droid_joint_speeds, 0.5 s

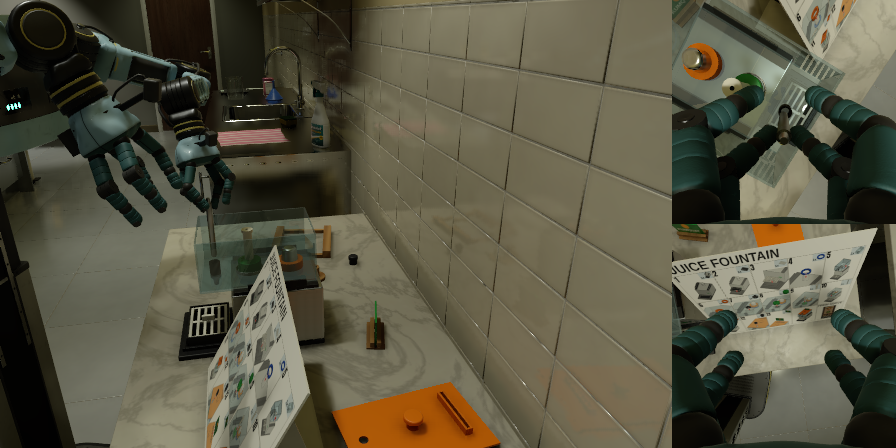R joints 89 79 -80 128 -102 76 -49, 472 -271 1209, 46 9 -89, 17 -99 -1, 69, tips 19 -42 131, 19 43 131, -19 43 131, -19 -43 131. L joints 61 49 -77 129 -125 75 -54, 412 74 1077, 30 -27 -92, -67 -74 0, 29, tips 18 23 131, 19 -23 131, -19 -12 132, -19 12 132. Torso joints 873. Base. Camera 782 -868 1423, -11 92 -38, 99 12 -1

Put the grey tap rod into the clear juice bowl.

[0.00, 0.00, 0.00, 0.00, 0.00, 0.00, 0.00, 0.39, 0.000, 0.000, 0.000, 0.000, 0.000, 0.000, 0.000, 0.000, 0.000, 0.000, 0.000, 0.000, -0.03, -0.01, -0.01, -0.02, -0.03, -0.04, 0.00, 0.73, 0.000, 0.000, 0.000, 0.000, 0.000, 0.000, 0.000, 0.000, 0.000, 0.000, 0.000, 0.000, 0.000, 0.000, 0.000, 0.000]
